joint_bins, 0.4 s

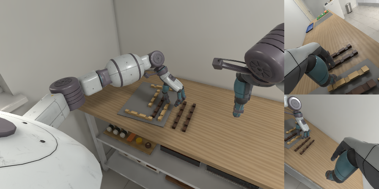R joints 121 62 -57 125 -104 98 -123, 631 -251 334, 0 0 -100, 100 0 0, 23, tips 21 28 153, 22 88 155, 9 54 92. L joints 114 23 -81 59 112 -73 -60, 891 29 71, 0 1 -100, 1 100 1, 29, tips 21 -34 153, 34 -83 155, 9 -82 154. Torso joints 388. Base. Camera 129 -189 710, 71 37 -60, 43 -90 -6

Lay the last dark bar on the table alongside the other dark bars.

128 128 128 128 128 128 128 49 128 128 128 128 128 128 128 128 128 123 141 137 123 127 119 113 61 128 128 128 128 128 128 128 128 128 128 128 128 128
